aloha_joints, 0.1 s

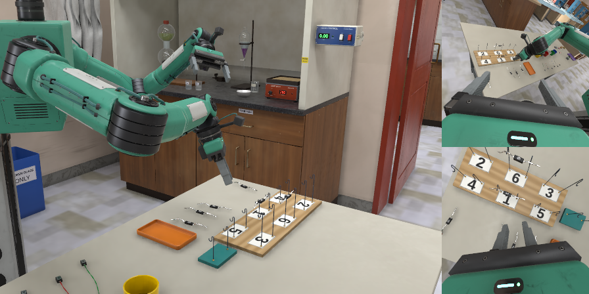R joints 71 56 -86 117 -128 86 80, 563 -298 118, 34 -21 -92, -29 -95 11, 30. L joints 55 27 -31 98 -81 83 -19, 600 54 361, -4 -87 -50, -96 -11 26, 110. Torso joints 671. Camera 253 -1374 560, 25 92 -30, 97 -25 1
[0.967, 0.471, -0.549, 1.716, -1.417, 1.448, -0.331, 1.00, 1.241, 0.972, -1.507, 2.047, -2.242, 1.502, 1.392, 0.28, 0.671]

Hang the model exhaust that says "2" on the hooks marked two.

[0.967, 0.471, -0.549, 1.716, -1.417, 1.447, -0.331, 1.00, 1.225, 0.947, -1.514, 2.094, -2.255, 1.576, 1.615, 0.28, 0.671]
